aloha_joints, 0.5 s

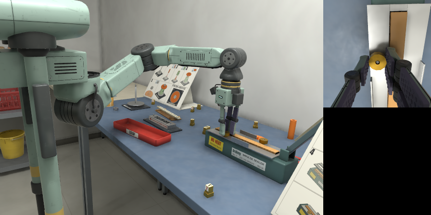R joints -29 112 85 100 67 91 -161, 670 -206 948, 0 0 -100, 100 -3 0, 24. Torso joints 619. Base. Camera 17 -745 1246, 55 79 -27, 82 -56 2
[-0.499, 1.957, 1.483, 1.753, 1.173, 1.584, -2.811, 0.20, 0.619, 0.000, 0.000, 0.000]

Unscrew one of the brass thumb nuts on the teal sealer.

[-0.498, 1.953, 1.480, 1.750, 1.178, 1.588, -2.769, 0.33, 0.619, 0.000, 0.000, 0.000]
